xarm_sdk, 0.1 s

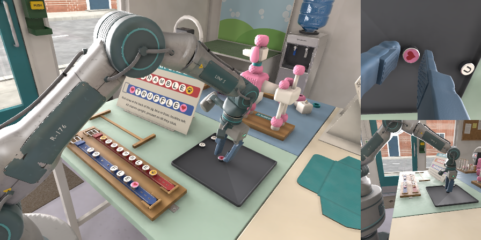R 661 -114 856, 2 17 -99, 11 98 17, 28. Base. Camera 44 -446 1370, 66 56 -50, 66 -75 4
arm.set_servo_cartesian([660.9, -114.3, 855.9, 170.2, 0.2, 173.3])
arm.set_gripper_position(267)
base.move(0.0, 0.0, 0.0)

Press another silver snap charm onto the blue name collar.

arm.set_servo_cartesian([660.9, -114.3, 855.9, 170.2, 0.3, 173.3])
base.move(0.0, 0.1, 0.0)
